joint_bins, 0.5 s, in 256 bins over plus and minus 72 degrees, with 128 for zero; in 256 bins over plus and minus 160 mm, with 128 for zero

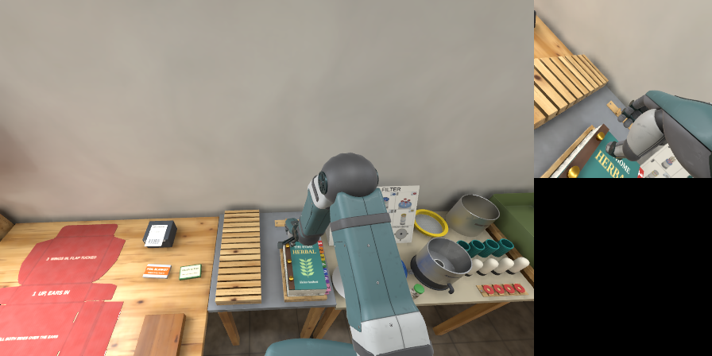R joints -17 53 116 -26 0, 546 167 184, 0 0 -100, 96 29 0, 41, tips 15 19 124, 21 74 125, 4 74 125. Torso joints 873. Base. Camera 21 186 1028, 71 11 -70, 15 -99 0

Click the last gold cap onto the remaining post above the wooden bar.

146 111 151 122 129 107 128 129 128 128 128 128 128 128 128 128 128 128 128
